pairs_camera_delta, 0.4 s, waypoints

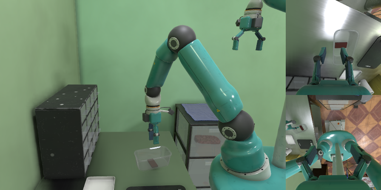R 446 -192 847, -2 96 26, 99 -1 12, 96. L 50 205 919, 3 99 16, 33 14 -93, 44. Camera 540, 2 -96 -26

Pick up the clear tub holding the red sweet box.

R: position x=+0 y=+0 z=+0 | L: position x=+2 y=+60 z=+8 rotation rx=+0.1 ry=+0.0 rz=+0.1
